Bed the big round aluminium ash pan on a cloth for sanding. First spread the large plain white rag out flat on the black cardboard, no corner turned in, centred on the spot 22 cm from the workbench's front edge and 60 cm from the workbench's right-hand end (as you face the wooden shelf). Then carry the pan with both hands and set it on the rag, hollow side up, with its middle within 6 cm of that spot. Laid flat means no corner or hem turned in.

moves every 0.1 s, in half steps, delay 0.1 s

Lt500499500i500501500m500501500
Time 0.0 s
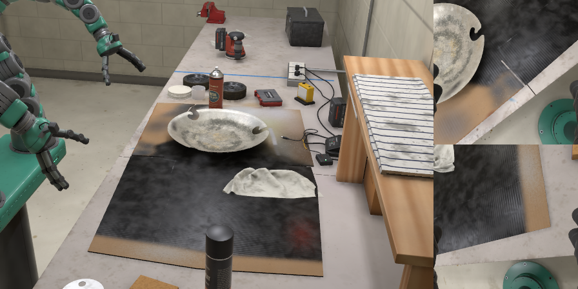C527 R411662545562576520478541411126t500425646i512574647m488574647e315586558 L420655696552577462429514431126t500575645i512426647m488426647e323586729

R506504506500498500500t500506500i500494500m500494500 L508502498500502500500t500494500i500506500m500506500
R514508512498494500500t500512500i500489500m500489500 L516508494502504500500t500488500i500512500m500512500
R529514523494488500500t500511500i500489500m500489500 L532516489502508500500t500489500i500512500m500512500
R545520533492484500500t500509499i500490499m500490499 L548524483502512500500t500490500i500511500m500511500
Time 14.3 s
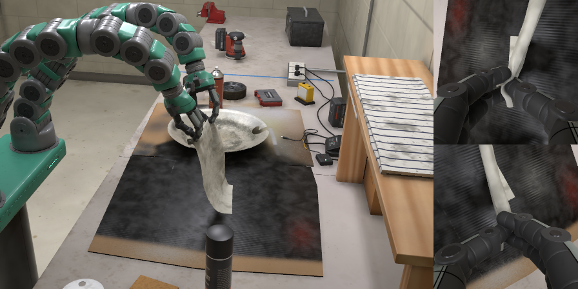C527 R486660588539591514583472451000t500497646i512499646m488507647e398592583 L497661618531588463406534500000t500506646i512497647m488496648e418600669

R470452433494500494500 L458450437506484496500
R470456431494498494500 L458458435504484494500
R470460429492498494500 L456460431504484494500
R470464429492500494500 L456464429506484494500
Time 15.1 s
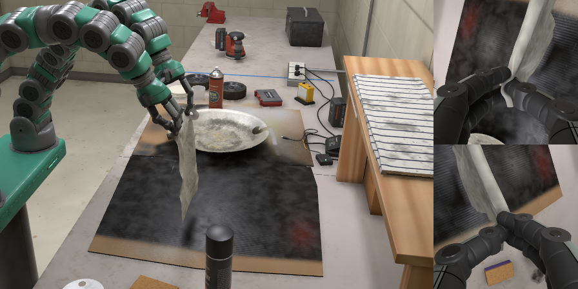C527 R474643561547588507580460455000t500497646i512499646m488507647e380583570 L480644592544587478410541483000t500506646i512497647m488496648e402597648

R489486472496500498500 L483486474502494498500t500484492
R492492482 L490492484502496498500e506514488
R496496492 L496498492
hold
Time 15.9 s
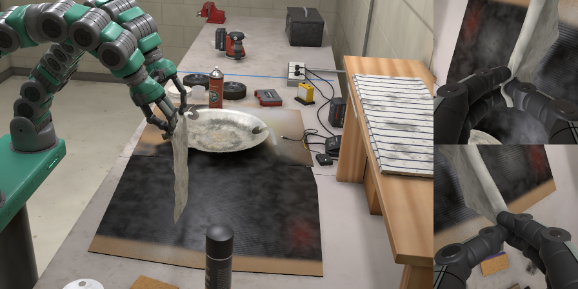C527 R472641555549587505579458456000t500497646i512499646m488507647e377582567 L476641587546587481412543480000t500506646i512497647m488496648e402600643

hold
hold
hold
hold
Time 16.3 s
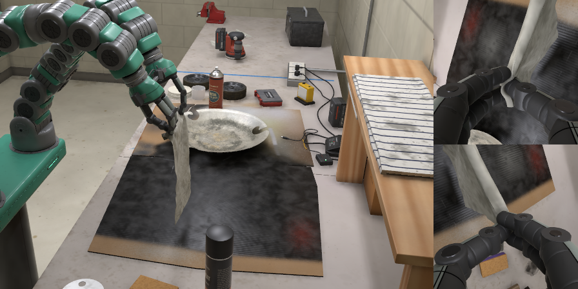C527 R472641555550587505579458456000t500497646i512499646m488507647e376582567 L476641587546587481412543480000t500506646i512497647m488496648e402600643

hold
hold
hold
hold
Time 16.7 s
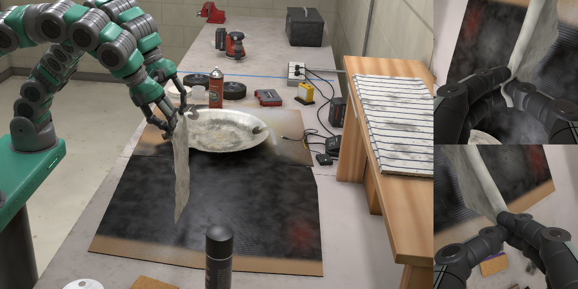C527 R472641555549587505579458456000t500497646i512499646m488507647e376582567 L476641587546587481412543480000t500506646i512497647m488496648e402600643

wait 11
R500506500 L500506500
R500514500 L498516500
R498526500 L496532500
R496536500 L496546500
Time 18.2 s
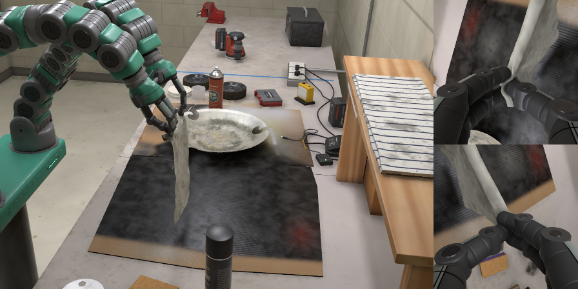C527 R472642555550587505579458456000t500497646i512499646m488507647e376582566 L476642587546587481412543480000t500506646i512497647m488496648e401600642

R494546502 L494554502t500483491i500514493m500515493
R490550500 L492560502t500480489i500517491m500517491
R480552502500500502500 L482564504t500477486i500519489m500520489
R470554503500498504500 L470564505500500502500t500474484i500521488m500522488
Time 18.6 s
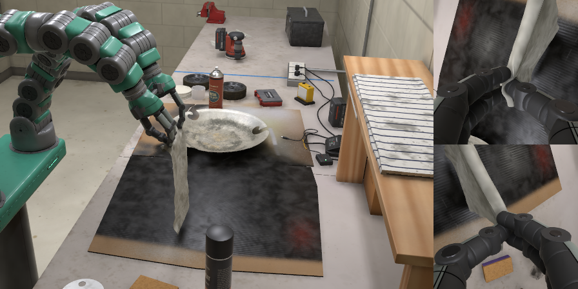C527 R471651556549587505579458456000t500497646i512499646m488507647e375584565 L475654587546587481412542480000t500506646i512497647m488496647e395600640

R456552505502496506500t500517491i500488494m500486494 L456558505t500472482i500523486m500524486
R444554507504494508500 L448558507500500502500i500523487m500523487
R438552506504494508500t500519488i500486492m500483492e461512475 L438556510m500524486
R432558508504492510500t500522486i500484490m500481490 L436554510500500502500t500470479i500525484m500526484
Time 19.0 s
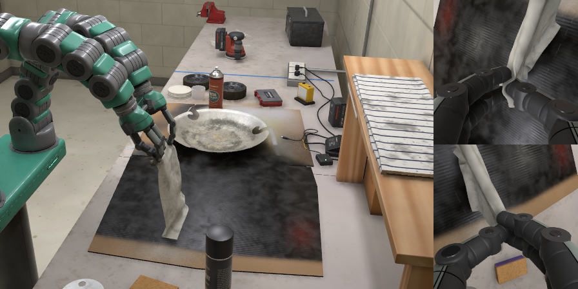C527 R462662557546588508582461457000t500497646i512499646m488507647e369586563 L467667588545587481411541480000t500506646i512497647m488496647e384600637

R432556510504492510500t500525484i500482489m500479489 L434556510502500504500t500472482i500523486m500524486
R430556508502492510500t500527481i500480487m500477487 L432554510502500504500t500475484i500521488m500522488
R432554506502494510500t500530479i500478486m500475486 L434554508t500478487i500519490m500519490
R432556508504494510500 L434556510500500504500i500518490
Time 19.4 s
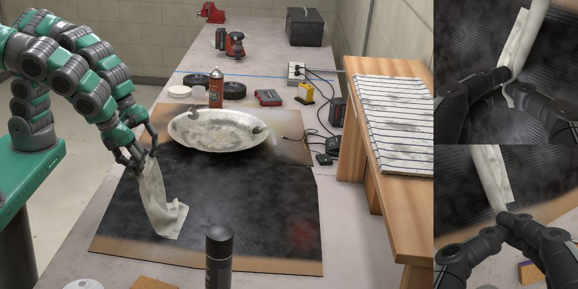C527 R448675559540591512586467461000t500498646i512499646m488506647e361589558 L453678590543588480410540480000t500506646i512497647m488497647e370600635

R430552508504492510500 L432550510t500484492i500513494m500514494
R426548510504492512500 L430546510500502504500t500485492
R424540508504492512500t500529479 L426542512
R422538508502492512500 L424538510502500504500
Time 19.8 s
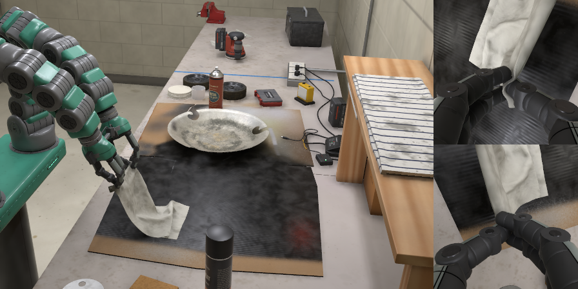C527 R432686561533593516590474465000t500498645i512498646m488506647e353592555 L438690592542589480410538481000t500506646i512497647m488497648e359602635

R420536510502492512500 L420534510502500504500t500484492
R420534510504492512500 L420532510
R420532510504490512500 L420530510500500504500
R420530510504492512500 L418532512
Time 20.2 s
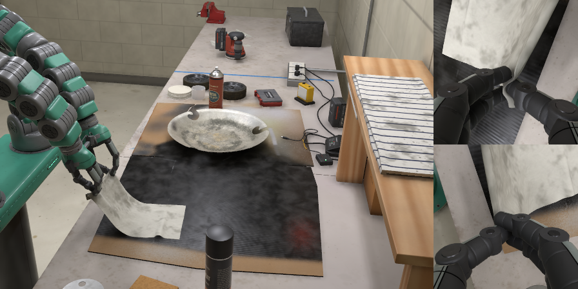C527 R415694563525595519593482470000t500499645i512497645m488506647e345594553 L422697594540589479409537481000t500506646i512497647m488497648e346603636

R420530510502492512500 L420532512502500504500t500483491i500514493m500515493
R422534510502492512500 L426532510502502504500i500513493m500514493
R436536506502494510500 L438534508t500484492
R448540505502496508500 L450534507
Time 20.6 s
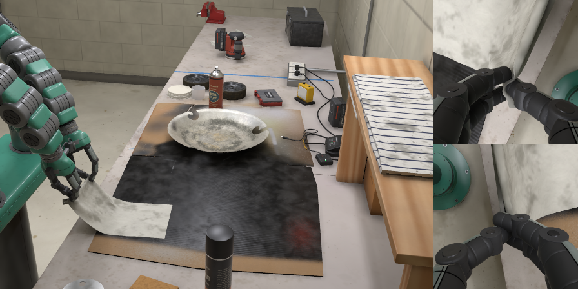C527 R398701566517596522596489475000t500499644i512496645m488506647e336596553 L405704597538590479408534482000t500506646i512497647m488497648e335604638

R460544505502496506500 L464538507
R474546503 L478540503500500502500
R486546502 L488540500
R490544502 L490540502
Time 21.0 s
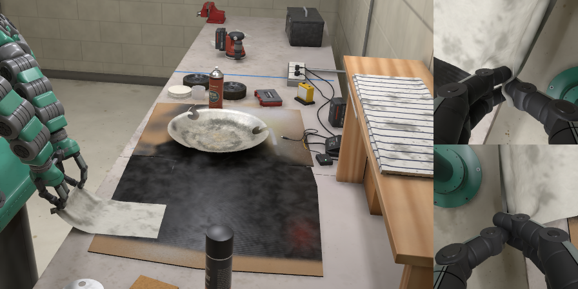C527 R390710567513596524597493478000t500499644i512496645m488506647e335599551 L397712598537591479408533482000t500506646i512497647m488497648e331607637

R494540500 L494536502
R498536498t500525482i500483489m500476487 L498532502
R498532500t500520487i500487492m500481490 L500528502
R500526500t500515491i500492495m500485493 L500522500
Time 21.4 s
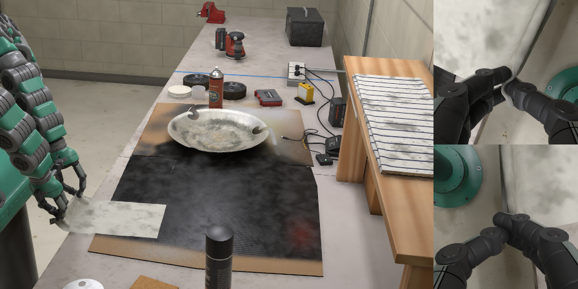C527 R388719567512596524597493477000t500499644i512496645m488506647e339603549 L395720598536591479407533482000t500506646i512497647m488497648e334610635

R500518500t500513493i500493496m500487494 L502516498
R498512500 L500510498
R498506502 L500504500
hold
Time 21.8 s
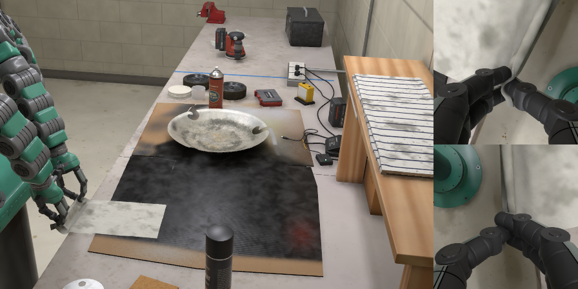C527 R388723567512596524597493478000t500499645i512497645m488506647e341605548 L396724598536591479407533482000t500506646i512497647m488497648e336611633

R500500500 L500500500
hold
Rt500513493i500492496 Lt500485492i500512494m500513493
Rt500504496i500500498m500494496 Lt500494495i500503496m500504496
Rt500488500i500515501m500507499 Lt500510499i500487499m500487499
Rt500478501i500523501m500516500 Lt500522500i500479499m500479499
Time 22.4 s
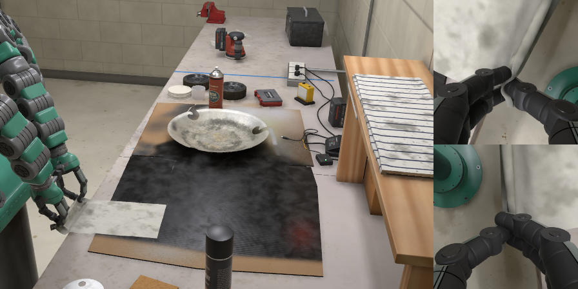C527 R388723567512596524597493478000t500499644i512498645m488506647e341606548 L396724598536591479407533482000t500506645i512497647m488496647e336611633

Rt500476502i500520502m500518500 Lt500524501i500474500m500475500
Ri500517501m500513500 Lt500516501i500482501m500483501
Rt500494500i500509501m500505500 Lt500506500i500491500m500492500
Li500498500
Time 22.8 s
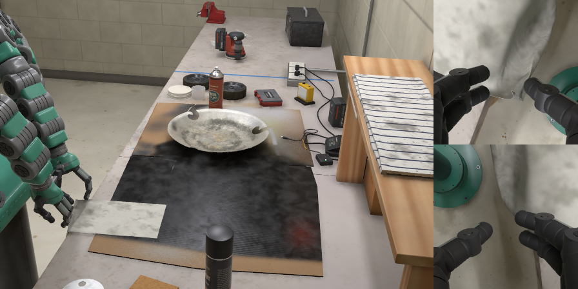C527 R388723567512596524597493478027t500476645i512519646m488523646e341606548 L396724598536591479407533482038t500529645i512474646m488474647e336611633

hold
hold
hold
hold
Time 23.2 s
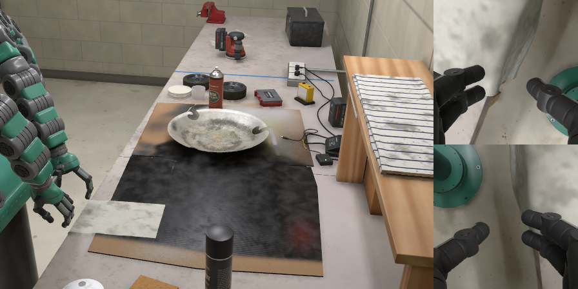C527 R388723567512596524597493478032t500475645i512524647m488524646e341606548 L396724598536591479407533482042t500530645i512471646m488471646e336611633

hold
R500496498 L500496502
R500490498 L500490502
R500484496 L502482504
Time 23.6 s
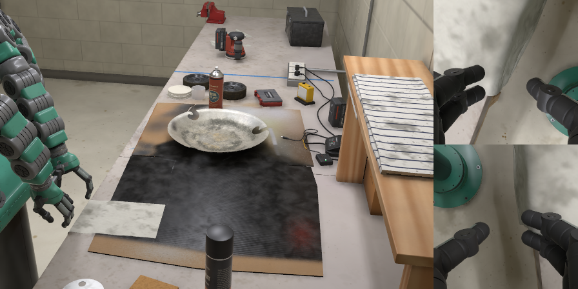C527 R388723567512596524597493478032t500475645i512524647m488524646e341605548 L396723598536591479407533482042t500530645i512471646m488471646e336611633

R504478496 L504474508
R516474496498500500500 L510466514498498500500
R530470499496498500500 L515458522498494502500
R544466503494496502500 L523452533498492504500
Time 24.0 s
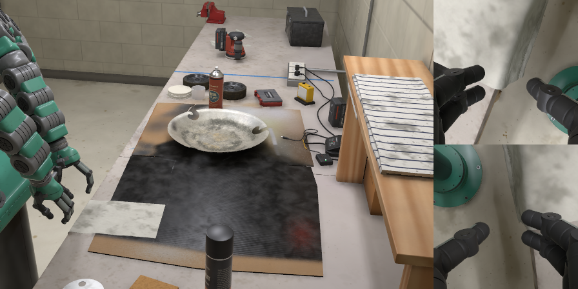C527 R389719566512596523597493478032t500475645i512524647m488524646e340603549 L396718600536591479407533481042t500530645i512471646m488471646e335608637

R558466507494496502500 L531448543496490504500
R572472512492496500500 L541446551494488506500
R584476516490496500500 L547444557492486508500
R590484520488494502500 L552446563492482508500e531466553
